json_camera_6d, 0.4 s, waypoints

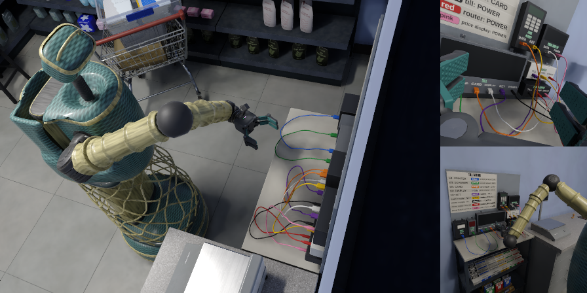R 185 -44 1545, 68 48 -56, -70 65 -30, 112. Base. Camera 1503, -15 -54 -83
{"arm": {"position": [0.185, -0.044, 1.545], "rotation": [-0.222, -0.593, -0.774, -0.700, 0.649, -0.297], "gripper": 0.112}, "base": [0.000, 0.000, 0.000]}

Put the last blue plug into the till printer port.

{"done": true}
